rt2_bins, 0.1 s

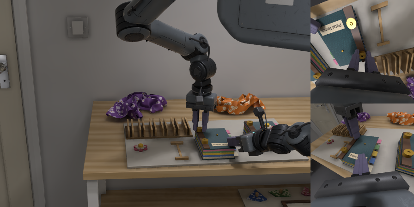R 358 244 68, 40 82 -41, 90 -44 0, 0. L 397 373 75, 0 0 -100, -12 99 0, 21. Base. Camera -919 -149 731, 82 43 -38, 47 -88 1

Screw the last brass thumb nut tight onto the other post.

0 128 128 128 128 128 128 255 128 128 128 128 128 82 255 128 128 128
